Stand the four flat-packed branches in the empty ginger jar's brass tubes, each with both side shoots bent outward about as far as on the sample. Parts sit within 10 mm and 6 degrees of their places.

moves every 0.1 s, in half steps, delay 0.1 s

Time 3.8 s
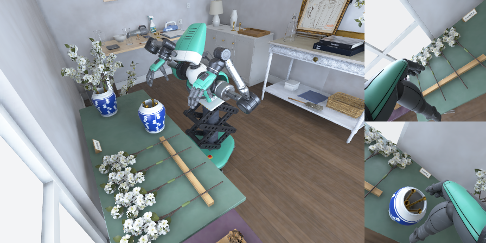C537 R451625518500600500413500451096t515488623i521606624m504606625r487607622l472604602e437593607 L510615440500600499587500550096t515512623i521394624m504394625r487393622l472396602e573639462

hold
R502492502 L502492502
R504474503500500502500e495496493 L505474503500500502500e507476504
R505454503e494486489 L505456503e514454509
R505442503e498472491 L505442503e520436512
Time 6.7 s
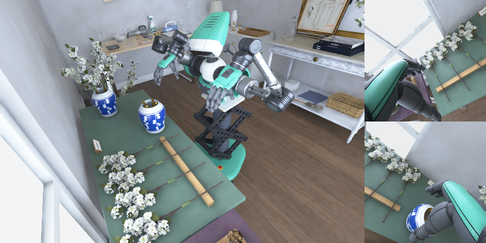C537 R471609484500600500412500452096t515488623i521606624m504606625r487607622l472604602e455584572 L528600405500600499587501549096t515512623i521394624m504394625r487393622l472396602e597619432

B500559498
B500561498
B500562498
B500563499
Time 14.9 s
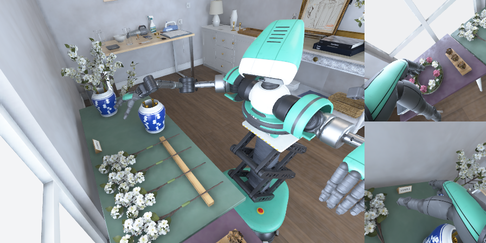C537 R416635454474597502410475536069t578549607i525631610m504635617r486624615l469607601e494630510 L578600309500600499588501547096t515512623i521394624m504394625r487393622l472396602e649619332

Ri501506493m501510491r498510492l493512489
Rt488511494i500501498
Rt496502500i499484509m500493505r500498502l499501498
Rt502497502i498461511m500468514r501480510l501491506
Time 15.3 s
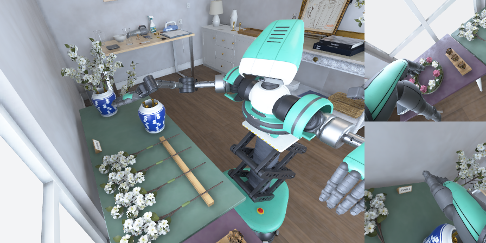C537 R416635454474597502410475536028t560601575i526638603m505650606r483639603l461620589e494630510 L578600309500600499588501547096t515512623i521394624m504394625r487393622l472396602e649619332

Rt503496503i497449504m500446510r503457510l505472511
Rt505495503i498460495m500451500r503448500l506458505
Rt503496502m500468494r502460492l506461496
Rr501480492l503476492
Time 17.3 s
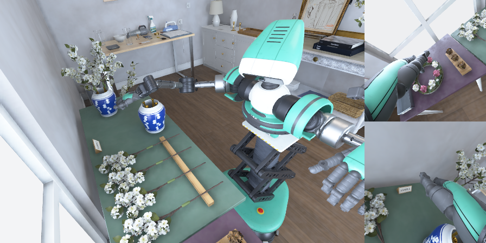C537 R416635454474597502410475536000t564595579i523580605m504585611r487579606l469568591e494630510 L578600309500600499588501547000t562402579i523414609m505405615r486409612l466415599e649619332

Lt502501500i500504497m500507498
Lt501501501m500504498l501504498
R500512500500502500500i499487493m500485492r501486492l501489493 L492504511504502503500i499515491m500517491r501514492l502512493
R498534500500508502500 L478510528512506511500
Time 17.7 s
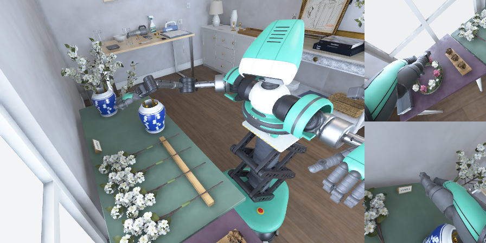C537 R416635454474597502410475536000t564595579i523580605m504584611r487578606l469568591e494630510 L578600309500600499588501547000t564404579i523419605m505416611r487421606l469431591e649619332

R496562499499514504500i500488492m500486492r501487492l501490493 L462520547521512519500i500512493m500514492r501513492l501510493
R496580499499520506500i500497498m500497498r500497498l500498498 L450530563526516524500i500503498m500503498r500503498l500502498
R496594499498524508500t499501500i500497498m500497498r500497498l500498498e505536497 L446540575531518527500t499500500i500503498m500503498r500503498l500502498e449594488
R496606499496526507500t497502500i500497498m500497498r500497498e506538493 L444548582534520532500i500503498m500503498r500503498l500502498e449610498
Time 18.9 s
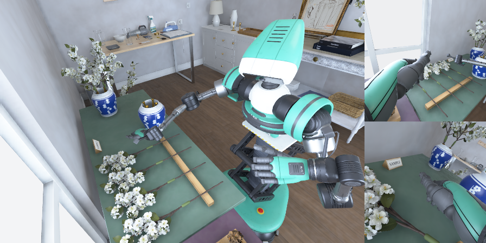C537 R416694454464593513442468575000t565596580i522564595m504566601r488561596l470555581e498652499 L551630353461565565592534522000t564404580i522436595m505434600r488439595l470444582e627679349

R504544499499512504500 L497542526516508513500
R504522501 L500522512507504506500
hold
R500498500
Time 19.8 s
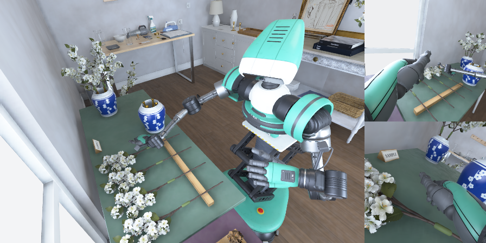C537 R416702454463592515448467579000t565596580i522564595m504566601r488561596l470555581e499656494 L550637358459555573589539521000t564405580i522436595m505434600r488439595l470444582e627689363

R500510500
R500510500
R500510500
R502510500
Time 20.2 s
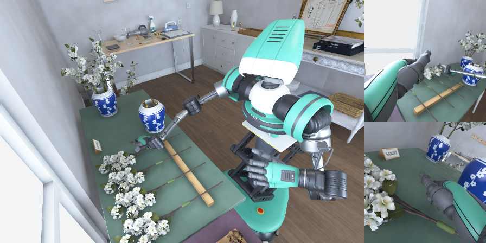C537 R416705454463592515448467579000t565596580i522564595m504566601r488561596l470555581e500657494 L550637358459555573590539521000t564405580i522436595m505434600r488439595l470444582e627689363

R502510500
R500510500
R500510500500502500500
R500510500
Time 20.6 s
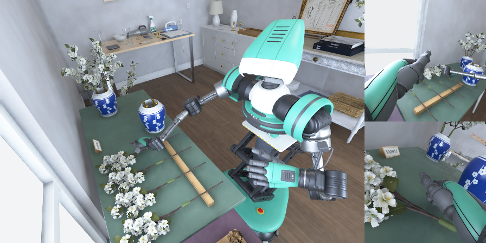C537 R416707454463592515448467579000t565596580i522564595m504566601r488561596l470555581e500658493 L550637358459555573589539521000t564405580i522436595m505434600r488439595l470444582e627689363

R500510500
R500510500
R502510500
R502508500
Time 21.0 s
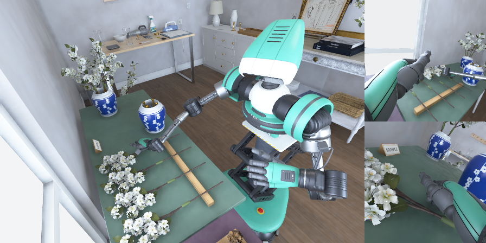C537 R416709454464592515449467579000t565596580i522564595m504566601r488561596l470555581e501659492 L550637358459555573590539521000t564405580i522436595m505434600r488439595l470444582e627689363

R500508500
R500508500
R500508500
R500506500
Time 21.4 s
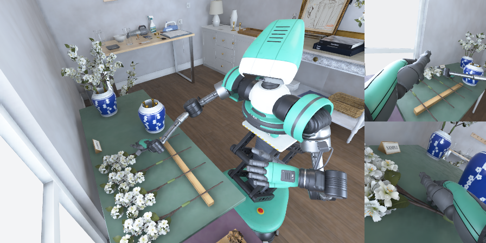C537 R416711454464592515449467579000t565596580i522564595m504566601r488561596l470555581e501659491 L550637358459555573590539521000t564405580i522436595m505434600r488439595l470444582e627689363

R500506500
R500508500
R500508502
R500508502
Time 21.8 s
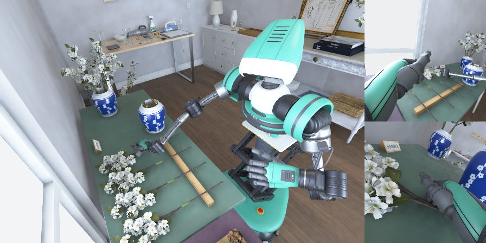C537 R416713454464592515449467579000t565596580i522564595m504566601r488561596l470555581e501660491 L550637358459555573590539521000t564405580i522436595m505434600r488439595l470444582e627689363

R500508500
R500500500r500501500
Rm501501500
hold
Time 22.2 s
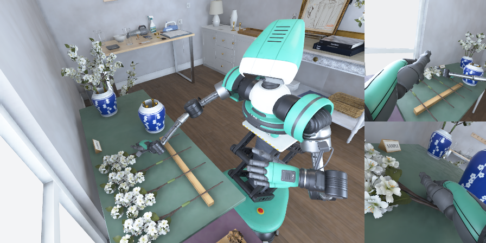C537 R416713454464592515449467579000t565596580i522564595m505566601r488561595l470555581e501660490 L550637358459555573589539521000t564405580i522436595m505434600r488439595l470444582e627689363

hold
R502498500
hold
R502498498
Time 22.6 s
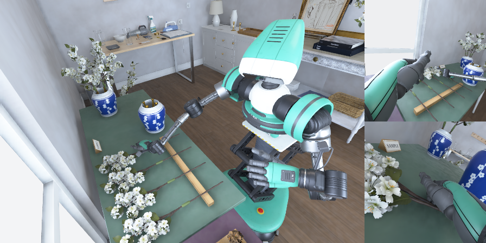C537 R416713454464592515449467579000t565596580i522564595m505567600r488562595l470555581e501660491 L550637358459555573589539521000t564405580i522436595m505434600r488439595l470444582e627689363

R506500489
R513502478
R519502469
R521500466
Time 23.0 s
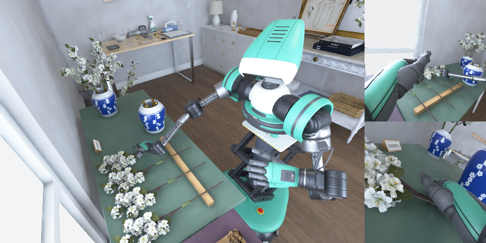C537 R418713451463592515449467579000t565596580i522564595m505567600r488562595l470555581e502660489 L550637358459555573589539521000t564405580i522436595m505434600r488439595l470444582e627689363

R521500470r500499500
R515498479
R506496489
R503496495
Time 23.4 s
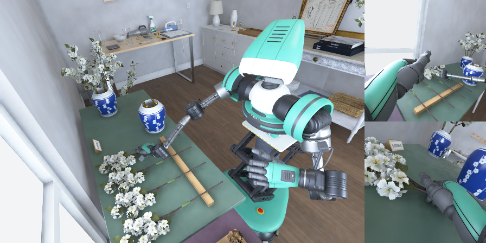C537 R422713446463592515449467579000t565596580i522564595m505567600r488561595l470555581e503661486 L550637358459555573590539521000t564405580i522436595m505434600r488439595l470444582e627689363

R500496498
hold
hold
Ri500492490m499491489r500492489l501494491
hold
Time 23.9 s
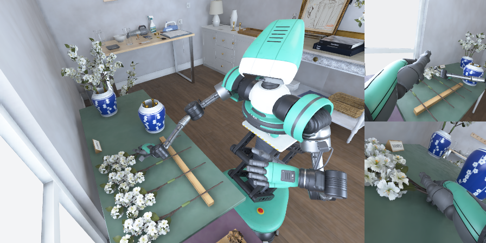C537 R422712445463592515449467579000t565596580i522564595m505567600r488561595l470555581e503661486 L550637358459555573590539521000t564405580i522436595m505434600r488439595l470444582e627689363

Ri500500499m500492489r500493489l501495491
Ri500505506m501493489r500494489l500496491
Rm501493488r500494489l500496491
Rm500493488r500494488l500500501
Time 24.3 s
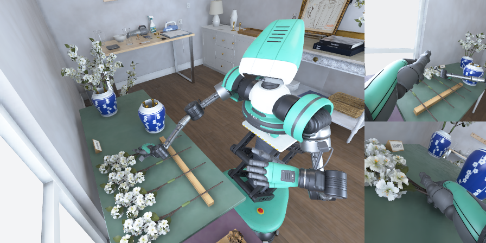C537 R422712445463592515449467579000t565596580i523561591m505557587r488552581l471549570e503661486 L550637358459555573590539521000t564405580i522436595m505434600r488439595l470444582e627689363

Rm500494488r500495488
Rt499500500i500498498m499500500r500501500l500501500
Rt498501500m500500499r500501500l500500499
Rt496502499i500497497m500500499r500500499
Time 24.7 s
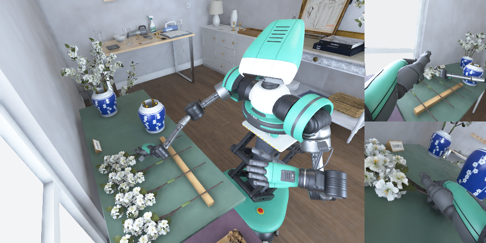C537 R422712445463592515449467579000t564596580i523563593m505549573r488546568l471548570e503661486 L550637358459555573590539521000t564405580i522436595m505434600r488439595l470444582e627689363

Rt495502499i500497497m500500498r500500499l500500499
Rt496502499i500497496m500500498r500500499
R500492500498502502500t495502499i500497497m500500498r500500499
R500482500495504503500t496502499i500498498m500500497r500500497
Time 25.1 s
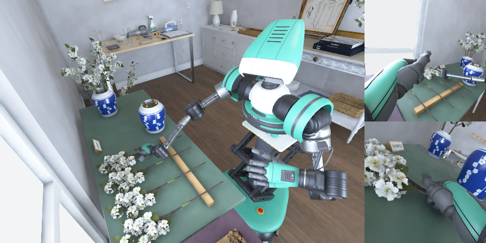C537 R422712445463592515449467579000t559598579i523559589m505550573r488547569l471548568e503661486 L550637358459555573590539521000t564405580i522436595m505434600r488439595l470444582e627689363

R498472500491506504500i500498498l500500499
R498466498489506504500t497501499i500498497m500500497r500500498
R498466498489508504500r500500498
R498466498489508504500i500498497m500500497l500500499
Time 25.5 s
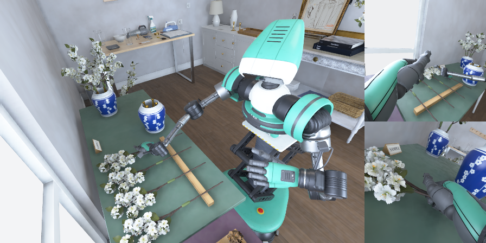C537 R421708445462592511452470582000t555600578i523556587m505550570r488547566l471548567e502660487 L550637358459555573590539521000t564405580i522436595m505434600r488439595l470444582e627689363

R498466498489508504500r500500498
R500460498487508505500i500498497m500500498r500500498
R503452496484506507500m500500498l500500499e492488519
R507442495480504506500i500498497m500500498r500500498e490486527
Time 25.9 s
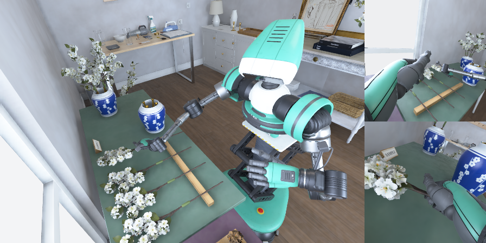C537 R421701444460591506458476587000t554600577i522554584m505550567r488547564l471548566e501659488 L550637358459555573590539521000t564405580i522436595m505434600r488439595l470444582e627689363

R517430495474500505500m500500498r500500498e493490544
R534416495470490506500i500499497m500500498l500500499e497496565
R548408496466478507500i500499497m500500498r500500498e502498582
R560404494464468507500m500500498e508496591
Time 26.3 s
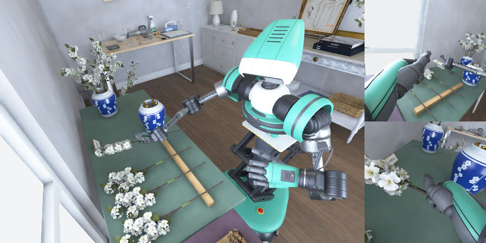C537 R424687442456589490458489590000t554600577i522552582m505550565r488546562l471548565e499657497 L550637358459555573590539521000t564405580i522436595m505434600r488439595l470444582e627689363

R567404493464462505500i500499497m500500498r500500498l500500499e514494591
R569404494464460505500m500500498e517492585
R567406491464460505500i500499497m500500498r500500498e518488579
R567408491464460507500m500500498l500500499
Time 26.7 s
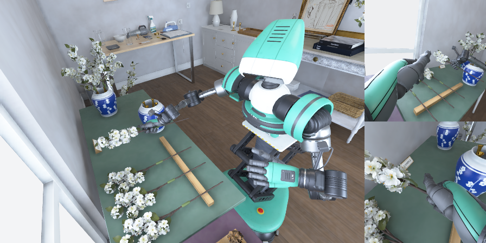C537 R437668440459581458437509578000t554600577i522552579m505549563r488546560l471548564e502656515 L550637358459555573589539521000t564405580i522436595m505434600r488439595l470444582e627689363

R567410491462460506500i500499497m500500498
R567412491462458505500m500501498r500501498
R566414489462458505500i500499497m500501498l500500499
R566416489464460507500m500501498e530482561
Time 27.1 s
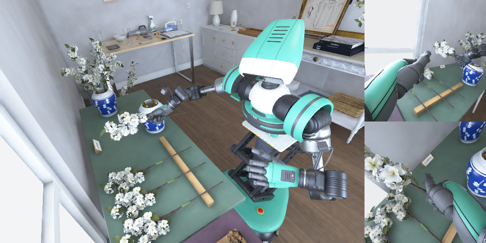C537 R451649437472565430419523554000t554600577i522551576m505548562r488546558l471548563e506653529 L550637358459555573590539521000t564405580i522436595m505434600r488439595l470444582e627689363

R566420489464460507500i500499497r500500498
R566422489462458506500m500501497
R564424487462458505500i500499497l500500499
R562426486462460505500r500501498
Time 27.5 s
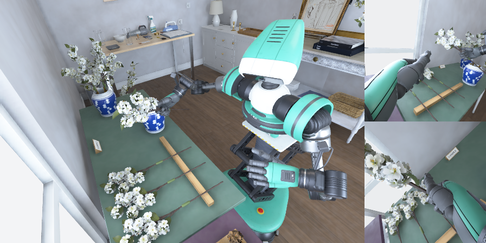C537 R465632434492544411407529522000t554600577i522550574m505548561r488545557l471548562e513650540 L550637358459555573590539521000t564405580i522436595m505434600r488439595l470444582e627689363

R562428486462460506500i500500498m500501497
R562430486462460506500i500500498
R562432486462460506500i500500498r499501498
R562432484462460506500i500500498m500501497
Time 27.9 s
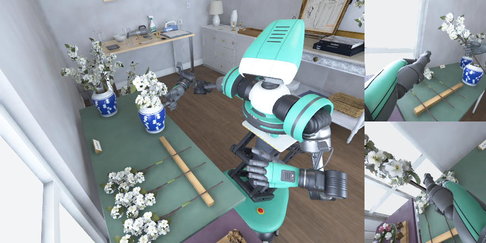C537 R479617431517520404404527489000t554600577i522550572m505547559r488545556l471547561e517654543 L550637358459555573589539521000t564405580i522436595m505434600r488439595l470444582e627689363

R562434484462460506500i500500498
R562434484462460505500i500500498r500501498
R563436482462460505500i500500498m500501497
R563438480464460507500i500500498
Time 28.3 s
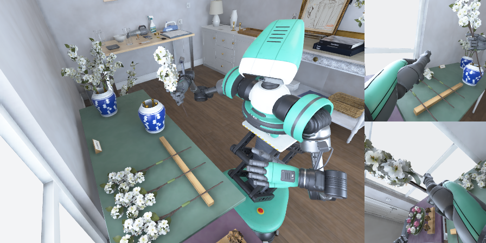C537 R493602428543496410411516457000t554600577i522550569m505546557r487544555l471547561e517663536 L550637358459555573590539521000t564405580i522436595m505434600r488439595l470444582e627689363

R563438480464460507500i500500498r500501498
R563440480464460505500i500500498m500501497
R561444480464462505500i500500498
R557448481466466505500i500500498r500501498
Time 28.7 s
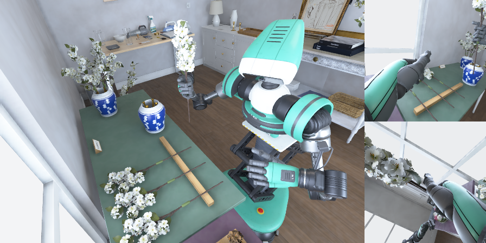C537 R507589425567477429427499432000t554600577i522550567m505545555r488544553l471547561e513670521 L550637358459555573590539521000t564405580i522436595m505434600r488439595l470444582e627689363

R550454484471470504500i500500498m500501498
R544462487477474503500i500500498l500500499
R531472490483482503500i500500498r500501498
R515486495
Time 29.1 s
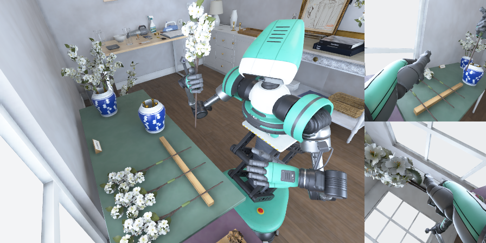C537 R518579422581467451444481420000t554600577i522550564m505545554r488543552l471547561e511674504 L550637358459555573590539521000t564405580i522436595m505434600r488439595l470444582e627689363

R504496499498498500500i500500498
Rr500501498
Ri501500498
hold
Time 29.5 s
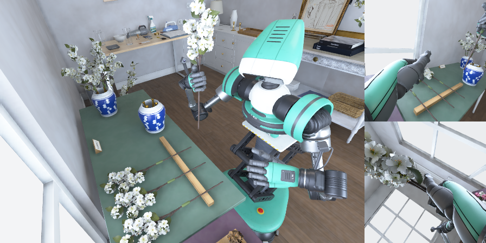C537 R520577422583465456447478418000t554600577i522549562m505545554r488543551l471547561e511674501 L550637358459555573590539521000t564405580i522436595m505434600r488439595l470444582e627689363

Ri500500498r500501498
hold
Ri500500498
Rr500501498
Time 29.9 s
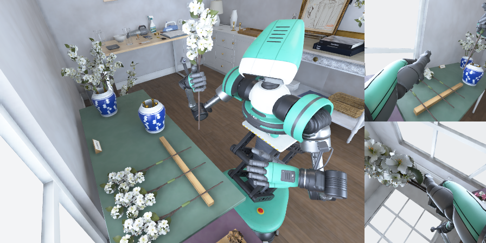C537 R520577422583465456447478418000t554600577i523548561m505545554r488543550l471547561e511674501 L550637358459555573590539521000t564405580i522436595m505434600r488439595l470444582e627689363

Ri500500498
hold
Ri500501498r499501498
Ri500501498 B500497500
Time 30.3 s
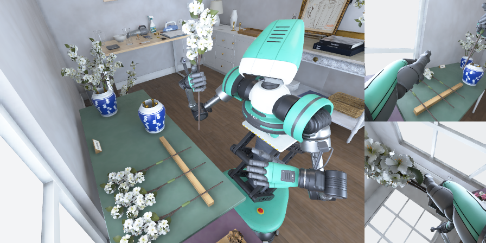C537 R520577422583465456447478418000t554600577i523548559m505545554r488542549l471547561e511674501 L550637358459555573590539521000t564405580i522436595m505434600r488439595l470444582e627689363

B501490501
R499500504i500501498r500501498 B501482501
Rl499500499 B502474501
Ri500501498 B502467501
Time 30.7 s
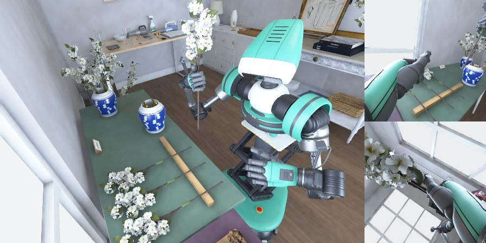C537 R519577424583466456447478418000t554600577i523547558m505545554r487542547l471547561e509674504 L549637360459555573589540521000t564405580i522436595m505434600r488439595l470444582e625689366

B503459502
Ri500501498l500500499 B503453503
B503447503
B504443503
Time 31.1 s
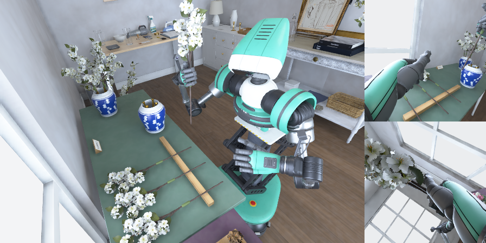C537 R510577437583465456447478418000t554600577i522547557m505545554r487542547l470547560e501674517 L541637373458555573589540522000t564405580i522436595m505434600r488439595l470444582e617689380

Rl500500499 B504438503
B505434504
B505431504
B505429504
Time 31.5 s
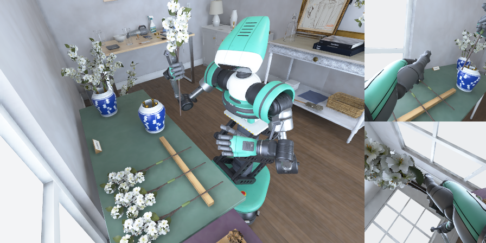C537 R497577458583465457448478417000t554600577i522546556m505545553r487542547l470547559e487674537 L529637394458555572589539522000t564405580i522436595m505434600r488439595l470444582e605689401

Rl500500499 B504427504
B504427504
B505428504
B505430503
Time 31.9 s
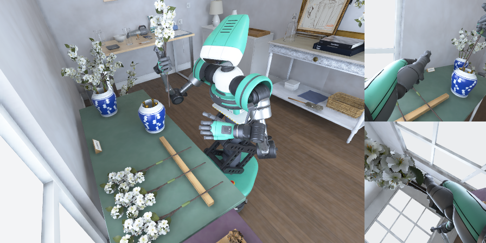C537 R481577482584465458449478417000t554600577i522546556m505545553r487542546l470547559e470674561 L514637419457555572589539523000t564405580i522436595m505434600r488439595l470444582e590689426

B505432504
B504436503
B504440503
B503444503
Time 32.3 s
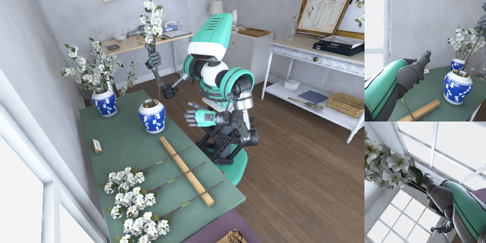C537 R466577505584465459450478416000t554600577i522546556m505545553r487542546l470546559e454674583 L499637442456555571589539524000t564405580i522436595m505434600r488439595l470444582e575689450

B503450503
B503456503
B503463502
B502470502
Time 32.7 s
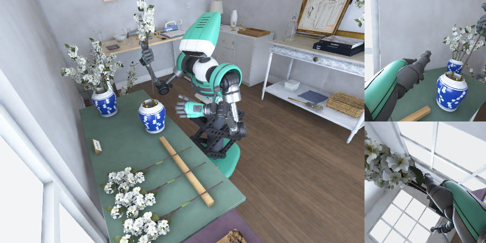C537 R454577522585465460451478416000t554600577i522546556m505545553r487542546l470546559e442674600 L488637459456555571588539525000t564405580i522436595m505434600r488439595l470444582e564689467

B501478501
B501486501
B501493500
hold
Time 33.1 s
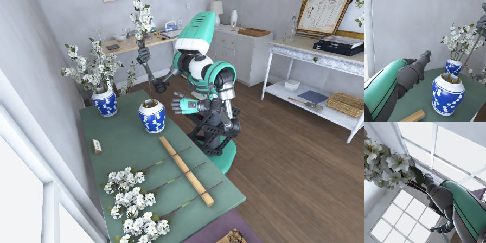C537 R449577530585465460451478416000t554600577i522546556m505545553r487542546l470546559e437674608 L483637467455555571588539525000t564405580i522436595m505434600r488439595l470444582e559689476

hold
hold
hold
hold
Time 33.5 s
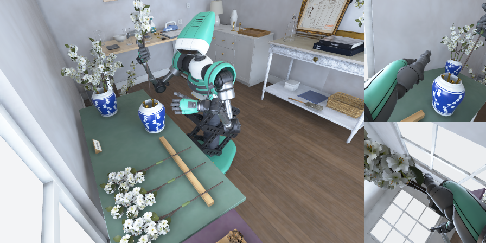C537 R449577529585465460451478416000t554600577i522546556m505545553r487542546l470546559e436674608 L483637467455555571588539525000t564405580i522436595m505434600r488439595l470444582e559689476

hold
hold
R506512501
R511526504500500502500i501501499
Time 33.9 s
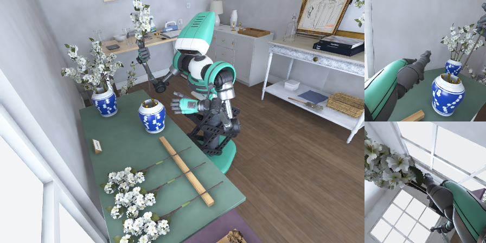C537 R449577529585465460451478416000t554600577i522546556m505545553r487542546l470546559e436674608 L482637467455555571588539525000t564405580i522436595m505434600r488439595l470444582e559689476

R515534505
R513530505499500504500m500501499r500501499
R507518504i500500499
hold
